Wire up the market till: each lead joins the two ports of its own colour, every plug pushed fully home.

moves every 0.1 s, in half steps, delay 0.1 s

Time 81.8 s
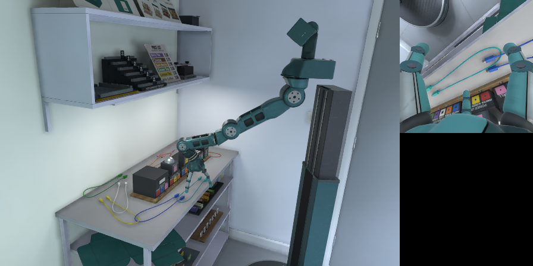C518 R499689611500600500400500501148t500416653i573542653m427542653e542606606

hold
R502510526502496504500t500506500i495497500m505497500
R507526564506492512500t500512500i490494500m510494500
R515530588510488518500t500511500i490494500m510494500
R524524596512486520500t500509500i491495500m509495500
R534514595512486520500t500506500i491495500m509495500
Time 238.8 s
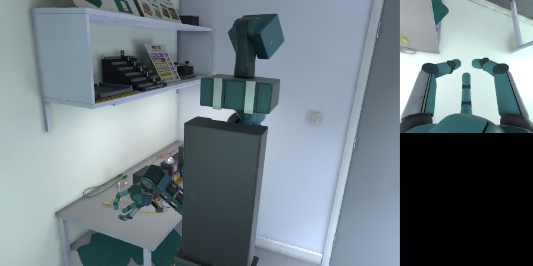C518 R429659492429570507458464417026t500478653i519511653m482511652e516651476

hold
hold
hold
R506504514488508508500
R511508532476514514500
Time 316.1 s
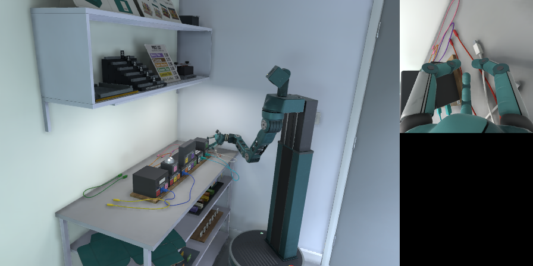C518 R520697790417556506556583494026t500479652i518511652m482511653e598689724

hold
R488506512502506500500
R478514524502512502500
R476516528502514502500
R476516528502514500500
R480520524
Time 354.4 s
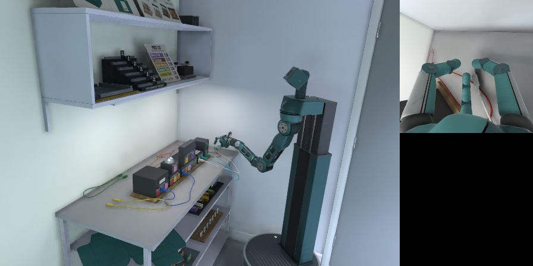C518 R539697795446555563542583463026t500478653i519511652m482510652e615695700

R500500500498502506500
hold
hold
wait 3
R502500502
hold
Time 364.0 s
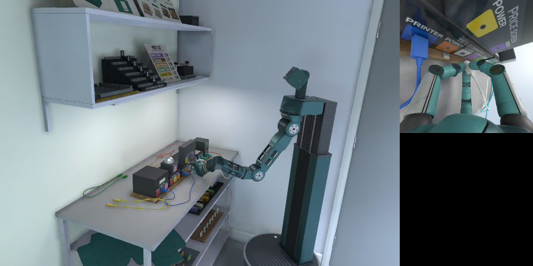C518 R497697682463535586574455550009t500490650i513507652m487507652e592689657

R482500504496510508500t500501500i493496497
R482502506498508508500m507496496
R488504506
R492502502
R492498498
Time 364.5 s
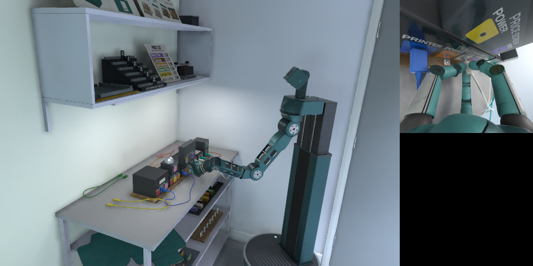C518 R494697683466535587579460547008t500492650i513507652m487507652e589688657

R494496498
R496494502
R498498504
R498502504
hold
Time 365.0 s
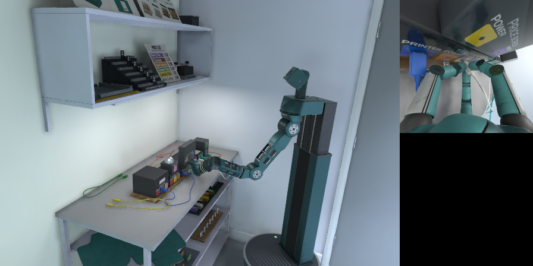C518 R493697684466535587579460547008t500492650i512507652m487507652e589687657

R498502500498498500500
R500504498496488508500m507496497
R502506500494476516500
R504508502492472518500
R504506504492472518500
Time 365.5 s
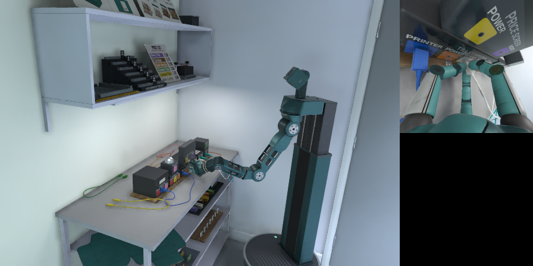C518 R494697683454535581575467557008t500492650i512507652m487507652e593691659

R504506504492470520500
R504508504492470520500
R504508504492470518500
R502508504492470518500
R502508504492472520500
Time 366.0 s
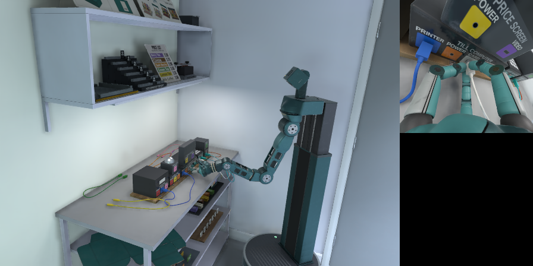C518 R494699683428531562561485578008t500491650i512507652m487507652e608698666

R504506504494474520500
R502504504496484512500
R500502502m507496496
hold
hold
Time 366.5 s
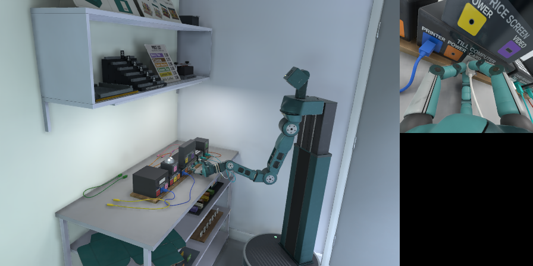C518 R495699684417524549550495587008t500491650i512507652m487507652e616700670

hold
hold
hold
R498506500
R498510500t500504498i490494494m512493494
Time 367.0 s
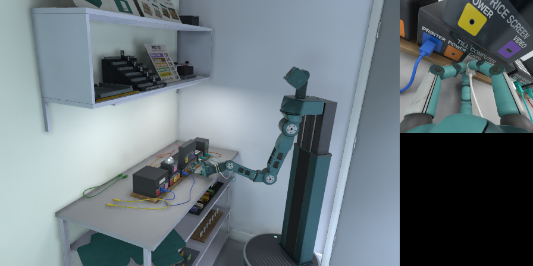C518 R494700684417524549550495587008t500491650i512507652m487507652e615700670

R498506498494500502500t500509495i483490489m518490489
R496502498488500504500t500508495i482490488m519489488
R496500500
R498500504
R498504504506498496500
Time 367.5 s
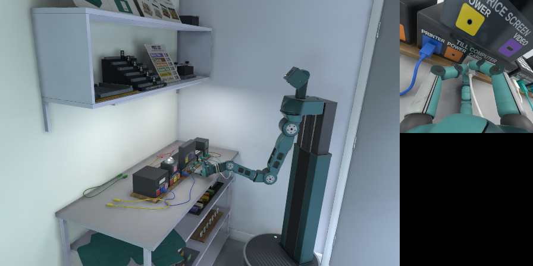C518 R494700684416525549550500587004t500496648i512507651m488507651e616700670

R498508506512498494500
R494510504514500492500t500504498
R492510500512500492500
R492508498
R492504498498500500500
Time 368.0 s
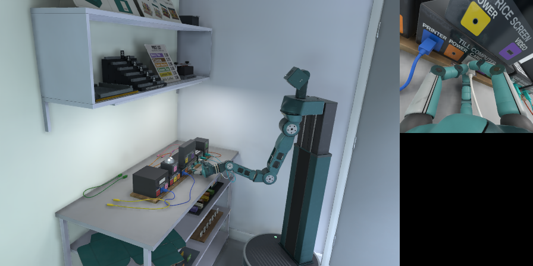C518 R494700684417523550549489586004t500496648i513507651m489507651e615700669

R492500500490500502500
R494498504486500504500i481490489m518490489
R496500504m518491489
R496504502500500500500
R496506502m518491489
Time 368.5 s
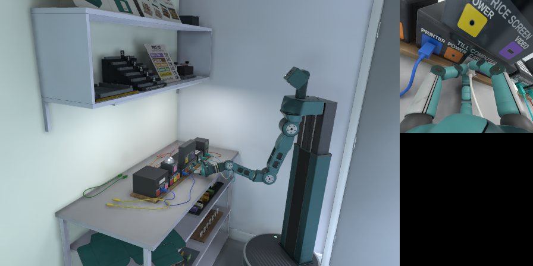C518 R493700684416524549550495587004t500496648i512507651m488507651e615700670

Ri482490489m518491489
Ri482490489m518491489
Ri482490489m518491489
Rt500507496i478488485m522489485
R494504506500506498500t500514490i469483475m531484475
R490504508498510498500t500515489i468482473m532483473
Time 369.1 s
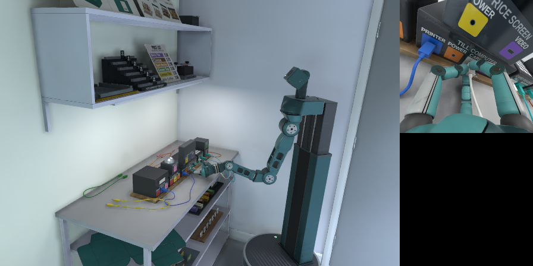C518 R493700684417523550550495586004t500496647i512507651m489507651e615700670

R488504508t500514490i468482473m532483473
R486506508t500513491i468482474m532483474
Ri468483474m532483474
Ri468483474m532483474
Ri468483474m532483474
Ri468483474m532484474
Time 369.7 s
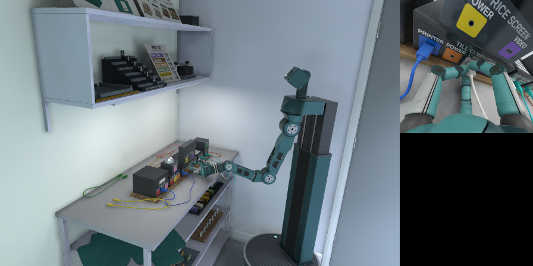C518 R493700684419523553554495584002t500498646i512507650m489506650e613700669

Ri468483474m532484474
R484508512t500512492i468483474m532484474
R482510514i468483474m532484474
Rt500514490i469482475m531482475
hold
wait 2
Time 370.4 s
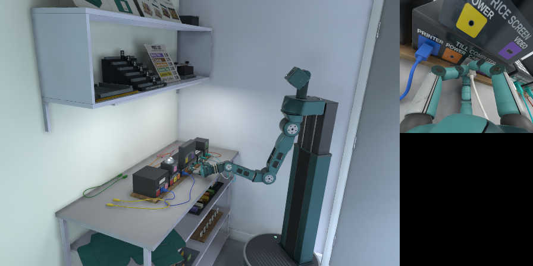C518 R493700685419523553554495584002t500498645i512507650m489506650e613700669

hold
R480510512
R478512512
R478512514
hold
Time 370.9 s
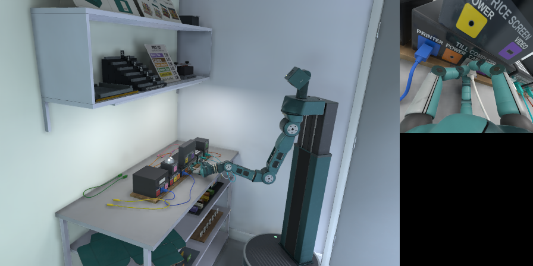C518 R492700685419523553554495584001t500499645i512507650m489506650e612700669

hold
R476514514
R472514516
R474514516498500496500
R476514516
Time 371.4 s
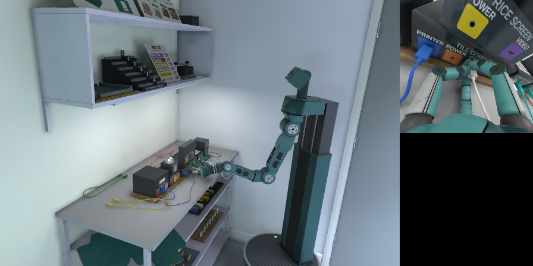C518 R492700685419523554554495584002t500501643i512507650m489506650e612699669

hold
Rt500509494
R480512514t500507495i475485482m524486482
R490506506t500502498i491495495m509495495
R498500500t500499500i500500501m500500501
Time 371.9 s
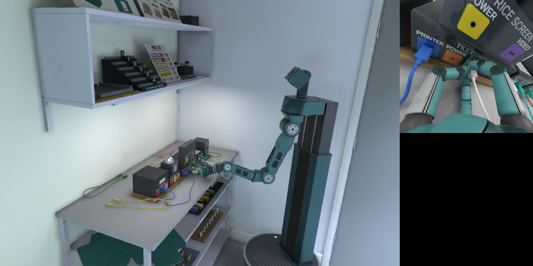C518 R491700685419523554554495584002t500501643i513507651m489506650e611699669

R500498500t500499500i501500500m499500500
Rt500498500i501501500m499501500
R498498500t500498500i501501499
R500500500502498500500
R508500500512492496500m500500499
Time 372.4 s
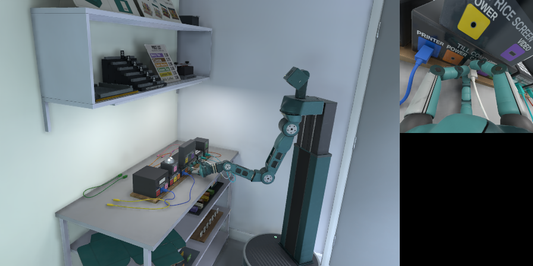C518 R491700685419524554554495584006t500498644i515508651m486508651e612699669

R516500500522486490500
R520502498526484488500
R520502500526484488500i499500500
R520502500528484486500i499499500
R518502502528484486500
